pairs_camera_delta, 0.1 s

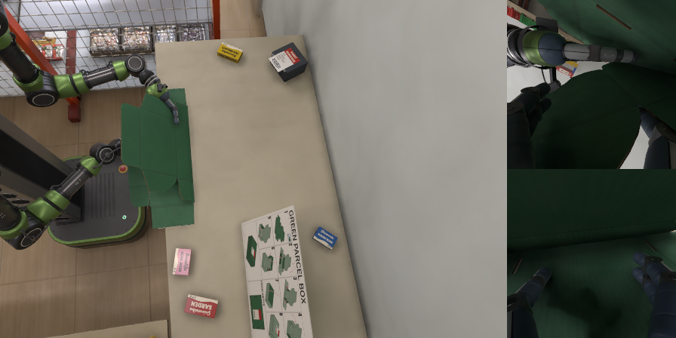R -337 -74 1353, 89 21 41, -3 92 -39, 112, tips 0 -65 145, 12 64 147, -12 64 147. L -354 -187 1314, 17 95 -25, 87 -2 49, 109, tips 0 62 146, 12 -63 147, -12 -63 147. Base. Camera 2103, 8 -31 -95

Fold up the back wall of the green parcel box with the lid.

R: position x=+0 y=+5 z=+9 rotation rx=-0.5 ry=-1.1 rz=+0.4 grip=+1 thumb thumb_x=+0 thumb_y=-4 thumb_z=-1 middle middle_x=+0 middle_y=-6 middle_z=+2 | L: position x=+44 y=-9 z=-16 rotation rx=-1.7 ry=-10.9 rz=+5.1 grip=-1 thumb thumb_x=+0 thumb_y=-2 thumb_z=+1 index index_x=+0 index_y=+0 index_z=+0 middle middle_x=+0 middle_y=+0 middle_z=+0 | base forward=+0 left=+0 turn_left=+0.0
